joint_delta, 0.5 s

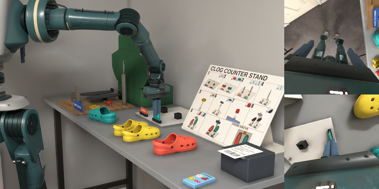R joints 87 92 -129 79 -80 49 -52, 265 -624 848, 0 0 -100, -58 82 0, 2. L joints 107 25 -100 132 -80 78 -75, 272 51 1077, 0 0 -100, 0 -100 0, 110. Torso joints 490. Base. Camera -1426 -807 1294, 97 14 -21, 14 -99 -1

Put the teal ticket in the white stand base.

R489490492491516482492498 B500500500
